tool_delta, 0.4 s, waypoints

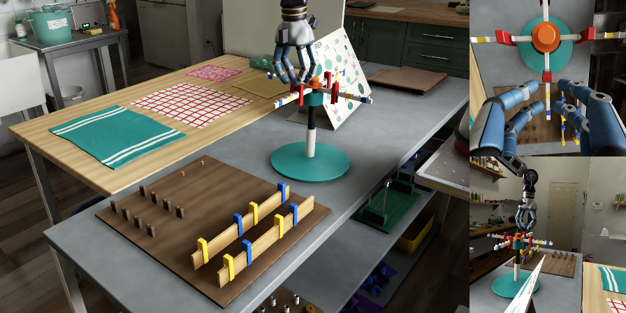R 142 346 1018, 5 100 1, 72 -2 -69, 28, tips 18 -21 146, 18 22 146, -18 14 144, -18 -14 144. Base. Camera 1499, -2 49 87, 100 4 0

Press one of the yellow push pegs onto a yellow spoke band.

R418524485500499499513t500493500i500507500m500514502r500487503 B500500500
